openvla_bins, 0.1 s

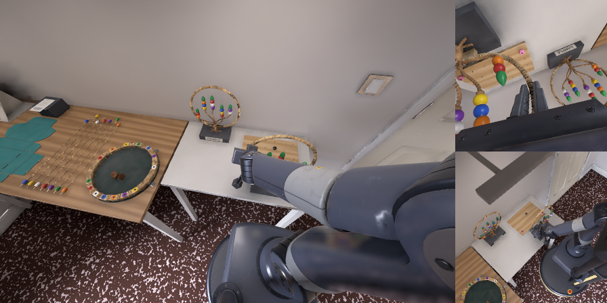R 75 10 629, 3 -14 99, -97 -22 0, 11. Base. Camera 714, 0 -59 -81

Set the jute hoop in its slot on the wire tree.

128 130 130 128 128 128 0 128 128 128
